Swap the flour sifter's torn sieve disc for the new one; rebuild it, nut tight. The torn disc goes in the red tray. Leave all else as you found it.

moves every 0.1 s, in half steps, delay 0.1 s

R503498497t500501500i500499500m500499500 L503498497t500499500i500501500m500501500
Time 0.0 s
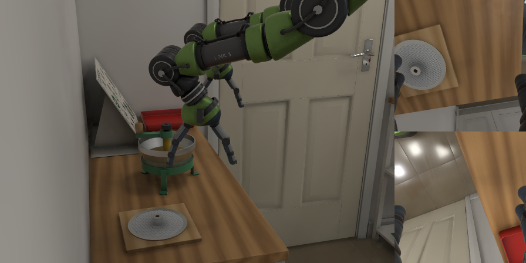C520 R517601608500600500400500507126t500425646i512574647m488574647e574519573 L501602489500600500600500493126t500575645i512426647m488426647e559513461

R492492492501496503500t500509500i500491500m500491500 L492498488505504504500t500491500i500509500m500509500
R478482484501490507500t500512500i500488500m500488500 L476498475512508512500t500488500i500512500m500512500
R457468469504480512500t500511500i500489500m500489500 L454496450522518520500t500489500i500511500m500511500
R438454452503470514500t500510499i500490499m500490499 L434492425531526528500t500489500i500511500m500511500
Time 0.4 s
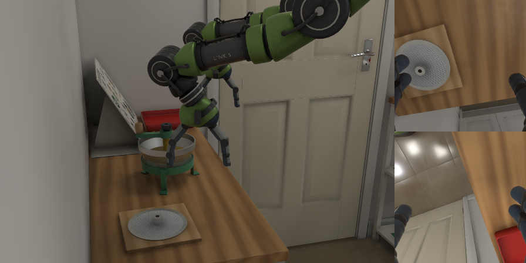C520 R515600606498600500400498504112t500435646i512564647m488564647e574519573 L498602487497600504599504490113t500566646i512436647m488436647e559514460

R426444439503462514500t500511500i500489500m500489500 L425488404533534535500t500489500i500511500m500511500
R423440431503460514500t500511500i500489500m500489500 L427482389531540539500t500489500i500511500m500511500
R425440425503458514500t500512500i500488500m500488500 L437478382526544541500t500489500i500511500m500511500
R429442420502458516500t500511500i500489500m500489500 L448472376520544541500t500489500i500511500m500511500
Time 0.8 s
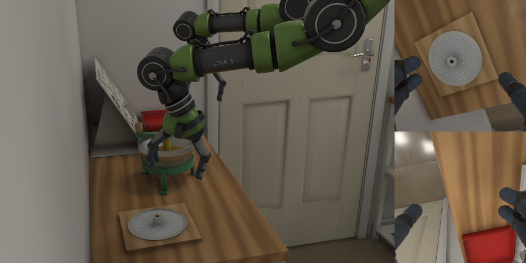C520 R502591597490599501402490482087t500447646i512551647m488551647e572519567 L485600472481595525593526474088t500553646i512448647m488448647e561518450

R435442416503458514500t500511500i500489500m500489500 L462468373513546540500t500489500i500511500m500511500
R441444412501458513500t500511500i500488500m500488500 L476468371508546538500t500489500i500511500m500511500
R447444410502456512500t500512500i500488500m500488500 L490468368502546536500t500489500i500512500m500512500
R451446406502456512500t500501500i500499500m500499500 L501468368497546533500t500488500i500512500m500512500
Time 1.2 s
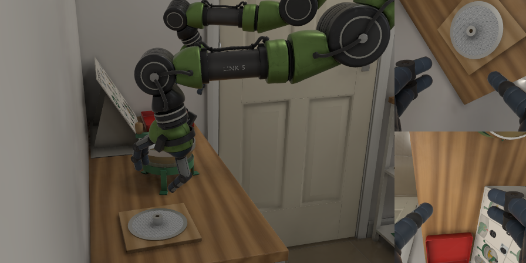C520 R490582583482598499410483459060t500460646i512538647m488538647e570519561 L477595451469586540575548454062t500540646i512461647m488461647e566522439

R457448402502456510500t500514497i500489498m500489498 L514470369492546529500t500494499i500505499m500505499
R463450398503456508500t500504500i500496500m500496500 L524470369487544527500t500478494i500517496m500517496
R469452394504454506500t500514497i500489498m500489498 L534472371484544524500t500494499i500504499m500504499
R474452391504454506500t500528490i500477494m500477494 L542474374481542520500t500481494i500516497m500516497
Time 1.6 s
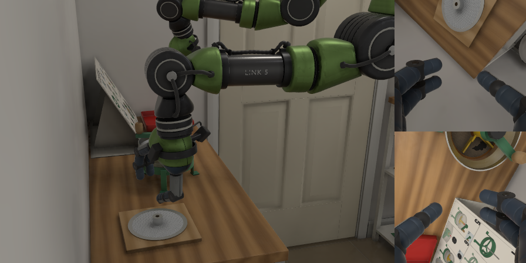C520 R482573566478597495425480437042t500470645i512530646m488530646e568518554 L479589429466582546551557435032t500524643i512474645m488474645e573526431

R481456390502454505500t500498501i500501501m500501501 L547476377480540516500t500508503i500496502m500496502
R485458390503454503500i500507502m500507502 L555478380478538512500
R493460388504454502500 L560476382474538511500i500492502
R500462387506454500500 L566478384473536508500t500505501
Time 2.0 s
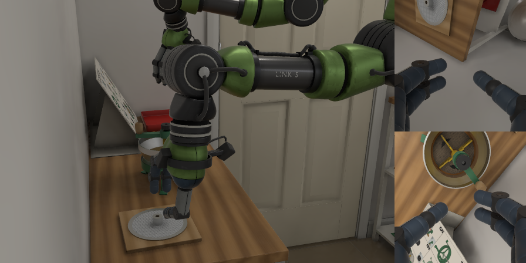C520 R478566547477597491446480418036t500473645i512526646m488526646e567517546 L486586407469584544528552420035t500526645i512475646m488475646e580529426

R507466384506454500500i500502500m500502500 L571478389472534504500
R514468384507452499500 L573478392471532501500
R520472385505452498500 L578478396470532498500
R524474386506452496500 L582476398469530496500
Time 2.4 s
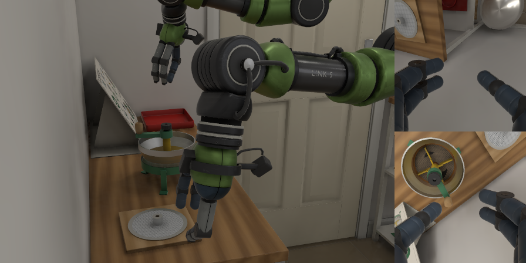C520 R478560527481598489470484406043t500469646i512530647m488530647e568517537 L497582387475590536509539408039t500529646i512472647m488473647e586531423

R532478388509452495500 L585476401470530494500
R538480388511450494500 L586474404469528491500
R545484389512450492500 L589474407470526489500
R550488391513450490500 L593472409469524487500
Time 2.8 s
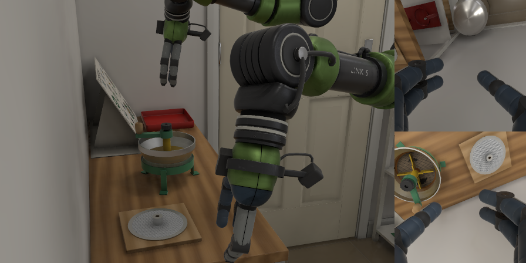C520 R483557508487599490498490401043t500469646i512530647m488530647e569516528 L511579370483596524493523403039t500529646i512472647m488473647e593533422

R555492395514450488500 L595470412470522483500
R560494397515450489500 L598468415470522483500
R559496410515456489500 L588470429475518483500
R552498427513464490500 L576476443478516484500
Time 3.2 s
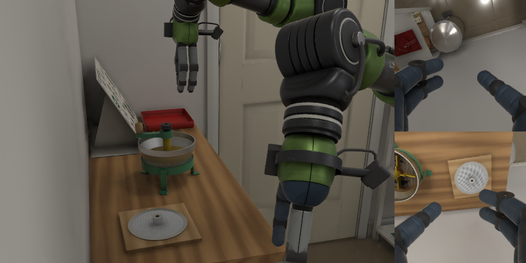C520 R492556489496600496526497404043t500469646i512530647m488530647e572515519 L527574354494599508481507402039t500529646i512472647m488473647e598534422

R537500453508476492500 L550482463485510489500
R520500478503486497500
L510494496
hold
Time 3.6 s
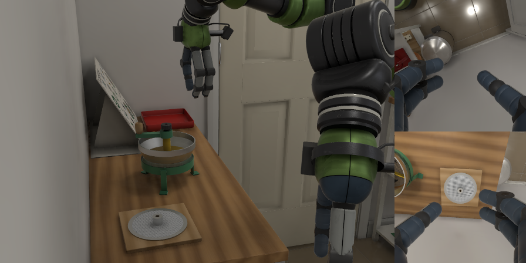C520 R498556481500600501540501408043t500469646i512530647m488530647e575515513 L535571347499600500476500403039t500529646i512472647m488473647e601535422

R503498503
hold
hold
hold
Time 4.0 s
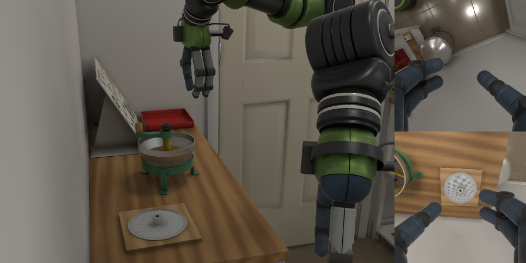C520 R498556481500600501540501408043t500469646i512530647m488530647e575515514 L535571347500600500476500403039t500529646i512472647m488473647e601535422

R506498502 L503496503
R505496504 L505496504
hold
hold
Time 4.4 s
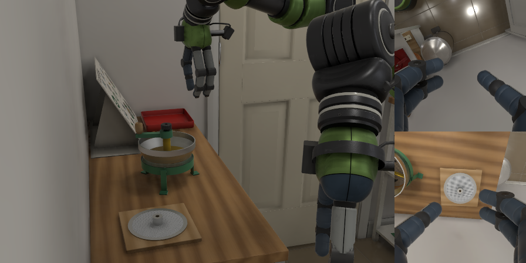C520 R498556481500600501540501408043t500469646i512530647m488530647e575515514 L535571347500600500476500403039t500529646i512472647m488473647e601535422

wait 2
R504500502 L501500503
R504510502e496508498 L501508503e496510498
R503526503e496524498 L501524503e496526498
R503546503e496540498 L504544502e498542499
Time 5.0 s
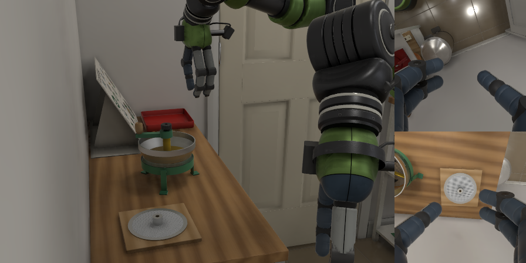C520 R498556481500600501540501408043t500469646i512530647m488530647e576515514 L535572347500600500476500403039t500529646i512472647m488473647e601535422

R501558503e498548499 L502558501e498550499
R502560501e498550499 L502560501e500552500
R502556501e498550499 L501556503e498552499
R504550502e496550498 L503550503e498552499
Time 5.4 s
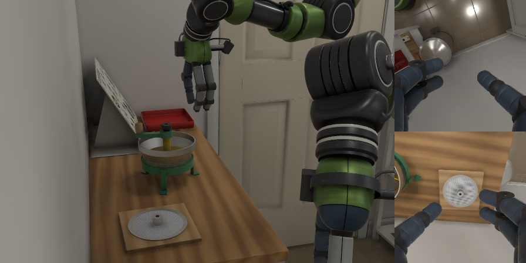C520 R498565481500600501540501408043t500469646i512530647m488530647e576523514 L535580347500600500476500403039t500529646i512472647m488473647e601543422

R503540503e496550498 L503540503e497552497
R503524503e494536498 L503524503e495538496
hold
hold
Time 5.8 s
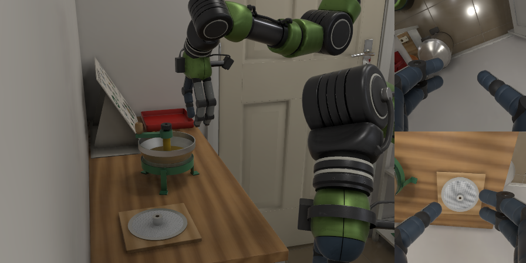C520 R498573481500600501540501408043t500469646i512530647m488530647e576532514 L535588347500600500476500403039t500529646i512472647m488473647e601552422

L502498501
hold
hold
B500498501
B502492503
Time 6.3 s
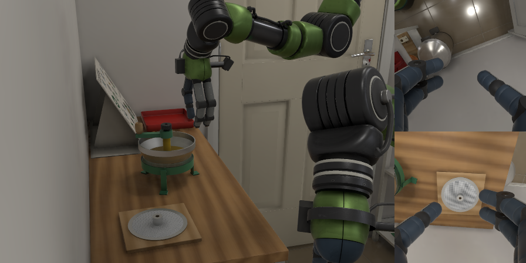C520 R498573481500600501540501408043t500469646i512530647m488530647e575532514 L535588347500600500476500403039t500529646i512472647m488473647e601552422

B504483506
B506473510
B507464513
B509456517
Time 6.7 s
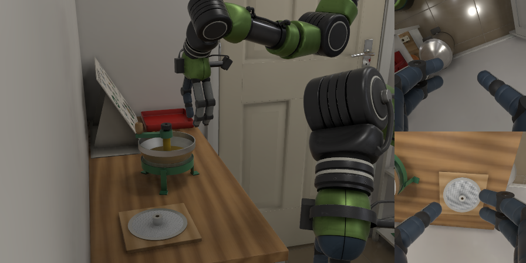C520 R497573484500600501541501409043t500469646i512530647m488530647e574532519 L537589351500600500478500403039t500529646i512472647m488473647e601552428

B511448519
B513442522
B514437524
B515433526
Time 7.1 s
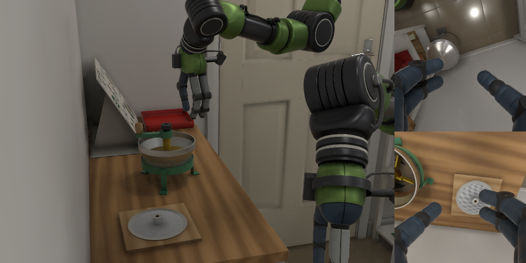C520 R495573499500600501546501411043t500469646i512530647m488530647e570532536 L541588367500600500483500401039t500529646i512472647m488473647e602552447

B516430526
B516430526
B516430526
B515432526
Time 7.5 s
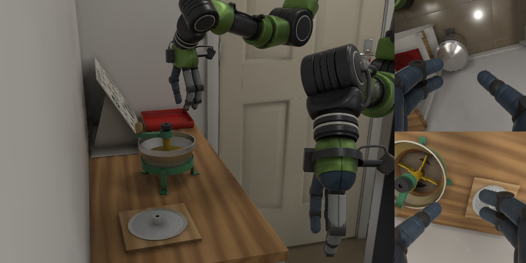C520 R490573516500600501553501415043t500469646i512530647m488530647e562532559 L546588389500600500490500400039t500529646i512472647m488473647e600552473

B514435525
B513439523
B512445521
B511452518
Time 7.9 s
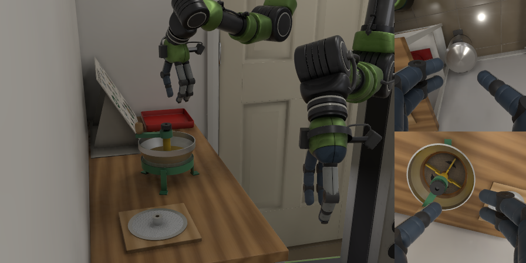C520 R484573533500600500559501419043t500469646i512530647m488530647e553532581 L549588410500600500497500400039t500529646i512472647m488473647e598552497

B509460515
B507468512
B505477508
B502487505
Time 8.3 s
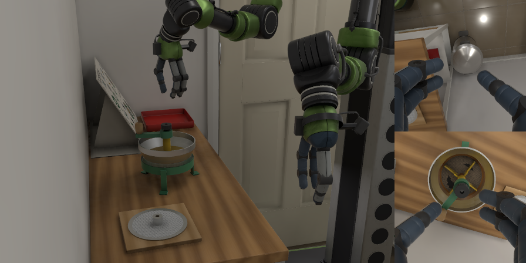C520 R479573544500600500562500422043t500469646i512530647m488530647e546532594 L550588423500600500502500400039t500529646i512472647m488473647e595552513

hold
hold
hold
hold
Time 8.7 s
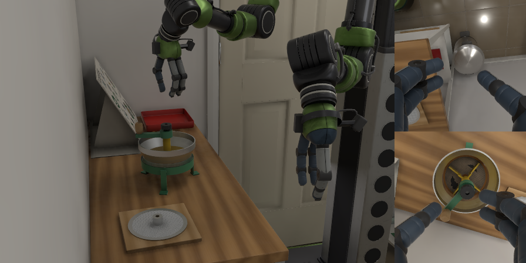C520 R479573545500600500563501422043t500469646i512530647m488530647e545532597 L551588426500600500503500400039t500529646i512472647m488473647e594552516

hold
hold
hold
hold
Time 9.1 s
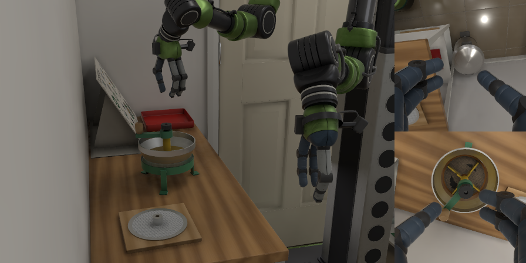C520 R479573545500600500563501422043t500469646i512530647m488530647e545532597 L551588425500600500503500400039t500529646i512472647m488473647e594552516

hold
hold
hold
hold
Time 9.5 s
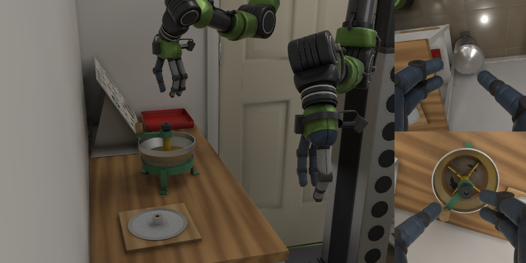C520 R479573545500600501563501422043t500469646i512530647m488530647e545532597 L551589425500600500503500400039t500529646i512472647m488473647e594552516

R500514500
R498532495
R495558485
R493572480
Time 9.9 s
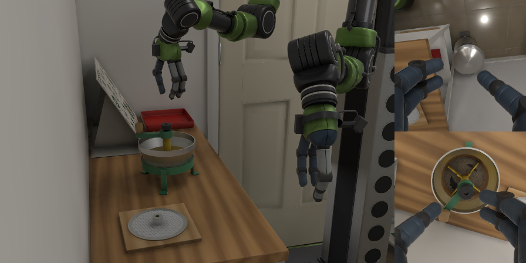C520 R479575545500600501563501422043t500469646i512530647m488530647e545532597 L551588426500600500503500400039t500529646i512472647m488473647e594552516

R493572480498500499500
R494558484
R497534492
hold
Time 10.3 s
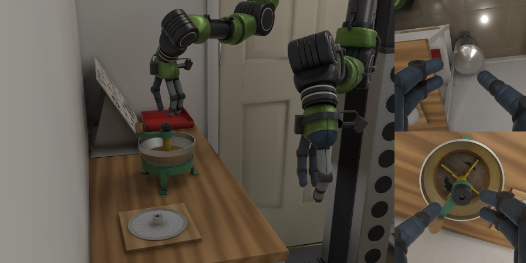C520 R477587541500600500563500422043t500469646i512530647m488530647e543530594 L551589425500600500503500400039t500529646i512472647m488473647e594552516

hold
hold
hold
R502510501
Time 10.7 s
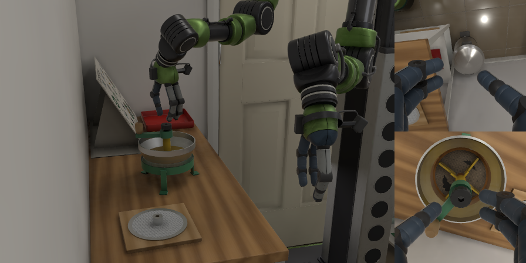C520 R477589540500600500563500422043t500469646i512530647m488530647e543529594 L551588425500600500503500400039t500529646i512472647m488473647e594552516

R502524501t500501500
R502532501t500506498i500496499m500496499
R503530503t500504500i500497500m500497500
R503526503t500511500i500489500m500489500
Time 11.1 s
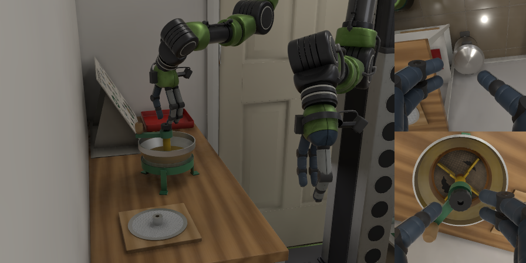C520 R477592540500600500563500422042t500471645i512529647m488529647e543529593 L551588425500600500503500400039t500529646i512472647m488473647e594552516

R503522503t500502500i500498500m500498500
R501514503t500513495i500489497m500489497
Rt500500501i500495500m500495500
Rt500498501i500497501m500497501
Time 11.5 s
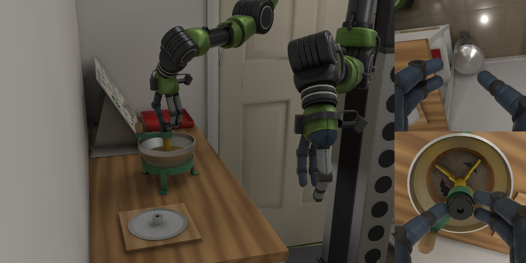C520 R477596540500600500563500422027t500478645i512522646m488522646e542528593 L551588425500600500503500400039t500529646i512472647m488473647e594552516

Ri500498501m500503501
Rt500509497i500495498m500495498
Rt500522491i500485494m500484494
Rt500526489i500483493m500480493
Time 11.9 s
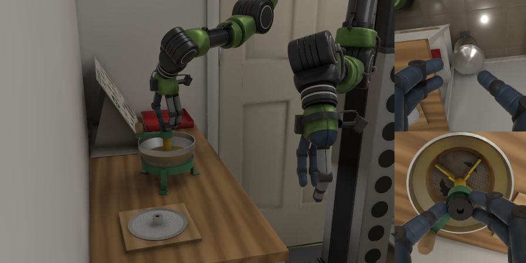C520 R477597540500600500563500422024t500477645i512518646m488520646e542528593 L551589425500600500503500400039t500529646i512472647m488473647e594552516

Rt500521492i500485495m500485495
R504500502500498500500t500526487i500480492m500480492
R504504502t500528486i500479491m500478491
R504508502t500530484i500477489m500476489
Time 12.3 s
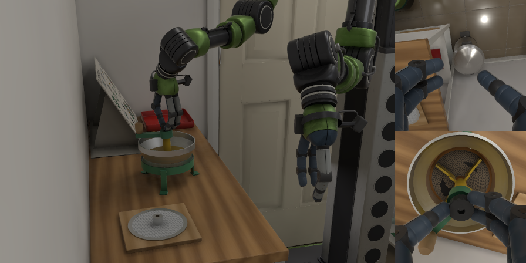C520 R477597540500600500563500422019t500481644i512516645m488518646e542528593 L551588425500600500503500400039t500529646i512472647m488473647e594552516

R504510502500498500500t500533481i500474488m500473488
R504510502500488500500t500537477i500471485m500470485
R504510502500472500500t500538475i500470484m500469484
R504508502500446500500t500538476
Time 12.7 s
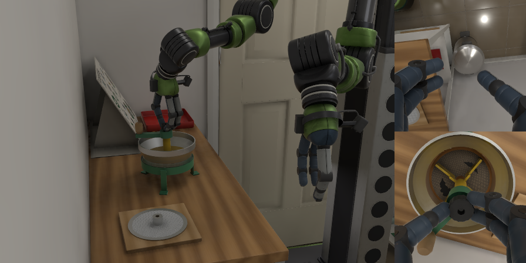C520 R477597540500600500565500424018t500481644i512516645m488517645e542528593 L551588426500600500503500400039t500529646i512472647m488473647e594552516

R504508502500420500500m500469485
R504508502500400500500
R506508502500390500500
R506508502499386502500
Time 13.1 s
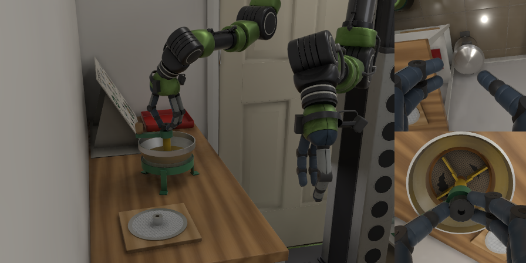C520 R476597540501600500588499453018t500481643i512516645m488517645e547535599 L551588426500600500503500400039t500529646i512472647m488473647e594552516

R506508502499386502500
R507508503499386502500
R507508503499386502500
R507508503499406502500
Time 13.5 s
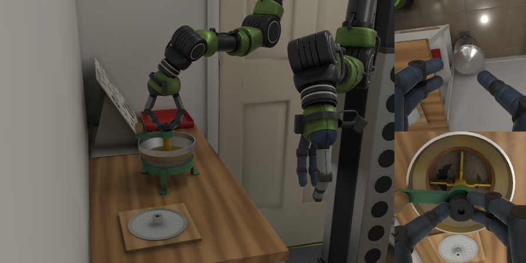C520 R476597540501600500599499517018t500481644i512516645m488517645e551541608 L551588425500600500503500400039t500529646i512472647m488473647e594552515

R506508502499442502500
hold
R507508503
hold
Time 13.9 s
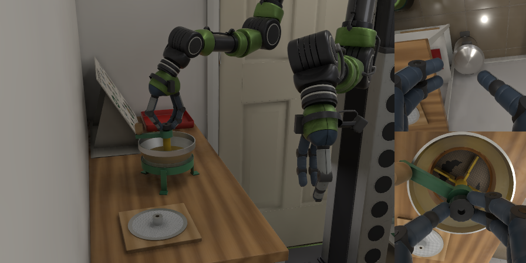C520 R476597540499600500584500555018t500481643i512516645m488517645e552543611 L551588426500600500503500400039t500529646i512472647m488473647e594552515

hold
R507506503t500521491i500484494m500483494
R507504503499500497500t500499500i500499500m500499500
R507504505t500499500i500501500m500501500
R505502504501508498500t500498500i500503500m500503500
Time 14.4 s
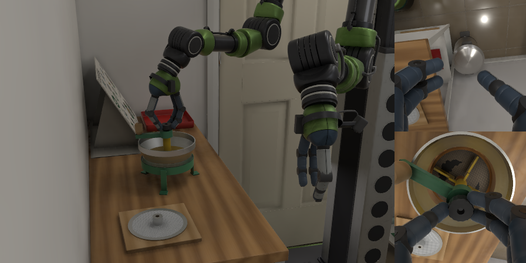C520 R476597540500600500583500556021t500479644i512517645m488518645e552543612 L551588425500600500503500400039t500529646i512472647m488473647e594552516

R505502504501546498500
R505500504501590498500
R503498503500622500500
R500496504502638501500t500502499
